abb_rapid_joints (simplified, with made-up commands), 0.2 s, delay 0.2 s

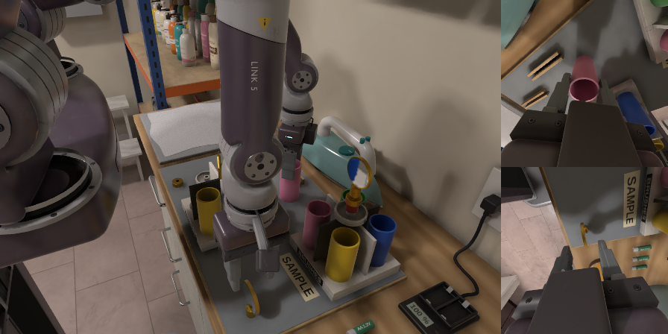R joints 12 16 53 112 -5 0 -96, 289 -238 1004, -1 0 -100, 100 -3 -1, 46. L joints -23 66 1 80 -1 33 -22, 503 5 983, -1 1 -100, -71 -70 0, 47. Torso joints 898. Base. Camera 152 -543 1439, 34 74 -58, 91 -42 -1
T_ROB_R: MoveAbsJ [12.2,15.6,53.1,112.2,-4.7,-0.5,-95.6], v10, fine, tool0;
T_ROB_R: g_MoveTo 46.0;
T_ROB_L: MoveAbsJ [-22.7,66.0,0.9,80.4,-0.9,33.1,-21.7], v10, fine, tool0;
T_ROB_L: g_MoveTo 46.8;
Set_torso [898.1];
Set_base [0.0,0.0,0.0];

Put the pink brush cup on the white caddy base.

T_ROB_R: MoveAbsJ [12.2,15.5,53.2,112.3,-4.7,-0.5,-95.6], v10, fine, tool0;
T_ROB_L: MoveAbsJ [-22.6,61.6,0.6,83.0,-0.8,35.2,-21.9], v150, fine, tool0;
T_ROB_L: g_MoveTo 36.9;
Set_base [-0.1,0.0,0.0];
